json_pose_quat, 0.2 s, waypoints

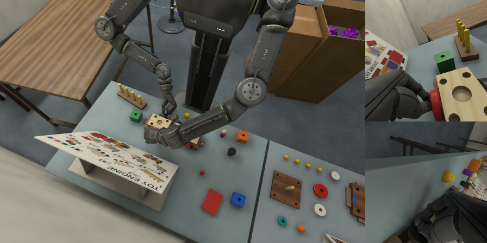R 395 -72 31, 87 -14 -47, -4 94 -34, 0, tips 17 41 100, 23 44 105, 6 38 53, -9 35 48, -18 35 44. L 501 -71 36, -32 -10 -94, -28 96 -1, 0, tips 11 -41 103, 17 -46 106, 6 -38 53, -8 -36 47, -18 -35 43. Base. Camera 776 129 801, -44 -12 -89, -37 93 6
{"right": {"position": [0.395, -0.072, 0.031], "rotation": [0.495, -0.102, 0.851, -0.139], "gripper": 0.000, "thumb": [0.017, 0.041, 0.100], "index": [0.023, 0.044, 0.105], "middle": [0.006, 0.038, 0.053], "ring": [-0.009, 0.035, 0.048], "little": [-0.018, 0.035, 0.044]}, "left": {"position": [0.501, -0.071, 0.036], "rotation": [0.167, 0.137, -0.976, 0.027], "gripper": 0.000, "thumb": [0.011, -0.041, 0.103], "index": [0.017, -0.046, 0.106], "middle": [0.006, -0.038, 0.053], "ring": [-0.008, -0.036, 0.047], "little": [-0.018, -0.035, 0.043]}, "base": [0.000, 0.000, 0.000]}

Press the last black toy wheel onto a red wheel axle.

{"right": {"position": [0.407, -0.073, 0.030], "rotation": [0.499, -0.102, 0.849, -0.140], "thumb": [0.013, 0.045, 0.098], "index": [0.018, 0.033, 0.101], "ring": [-0.009, 0.036, 0.047]}, "left": {"position": [0.491, -0.072, 0.032], "rotation": [0.175, 0.129, -0.976, 0.024], "gripper": 0.001, "thumb": [0.013, -0.042, 0.102], "index": [0.015, -0.039, 0.104], "ring": [-0.008, -0.036, 0.046], "little": [-0.018, -0.036, 0.043]}}
